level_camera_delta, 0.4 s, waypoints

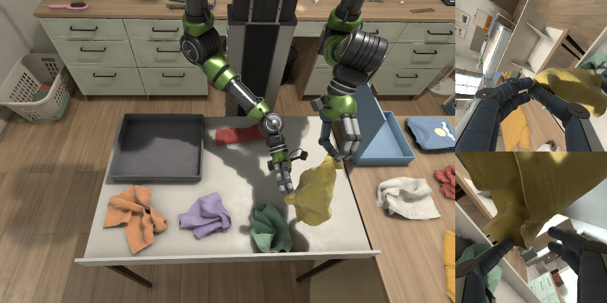R 202 693 318, 3 -14 -99, -42 -90 11, 48, tips 0 -33 145, 12 32 147, -12 32 147. L 276 502 326, 3 50 -87, -43 79 44, 0, tips 0 6 143, 12 -6 144, -12 -6 145. Base. Camera 868, 3 83 55, 100 -3 0

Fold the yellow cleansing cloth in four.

R500500498500500500493t500504500i500496500m500495500 L500501500501500501500t500492497i500506498m500506497 B499500500
